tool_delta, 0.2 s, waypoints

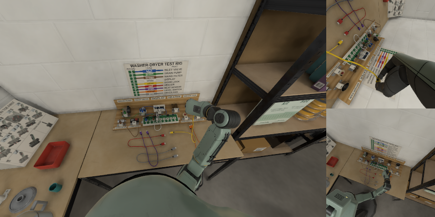R 191 464 474, 30 49 82, -95 9 29, 1, tips 19 42 147, 21 71 149, 8 54 76, -13 52 68. Base. Head -17 46. Camera 1627, 0 72 70, 100 0 0

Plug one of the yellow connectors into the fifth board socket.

R458491474504506525499t502520493i503480492m500500500r500500500 B500500500
